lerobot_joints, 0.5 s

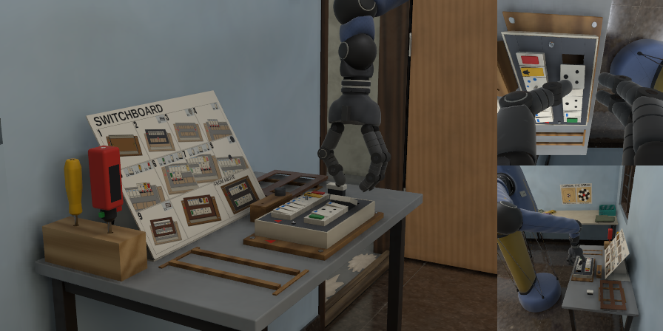R joints 81 58 -111 115 -60 -11 -32, 591 -315 106, -1 14 -99, -100 9 3, 38, tips 0 -24 174, 15 37 178, -15 37 178. Torso joints 815. Camera 136 995 467, 46 -86 -23, -88 -47 -2
{"j1.pos": 81.3, "j2.pos": 58.2, "j3.pos": -110.8, "j4.pos": 115.3, "j5.pos": -59.9, "j6.pos": -10.8, "j7.pos": -31.7, "grip.pos": 25, "thumb_x.pos": 0.0, "thumb_y.pos": -23.5, "thumb_z.pos": 173.8, "index_x.pos": 15.2, "index_y.pos": 37.0, "index_z.pos": 178.3, "middle_x.pos": -15.2, "middle_y.pos": 36.8, "middle_z.pos": 177.9, "t1.pos": 814.9}

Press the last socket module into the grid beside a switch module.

{"j1.pos": 78.6, "j2.pos": 63.8, "j3.pos": -108.6, "j4.pos": 111.1, "j5.pos": -51.3, "j6.pos": -0.4, "j7.pos": -42.9, "grip.pos": 34, "thumb_x.pos": 0.0, "thumb_y.pos": -38.5, "thumb_z.pos": 176.8, "index_x.pos": 15.2, "index_y.pos": 37.4, "index_z.pos": 178.4, "middle_x.pos": -15.2, "middle_y.pos": 36.2, "middle_z.pos": 177.9, "t1.pos": 815.0}
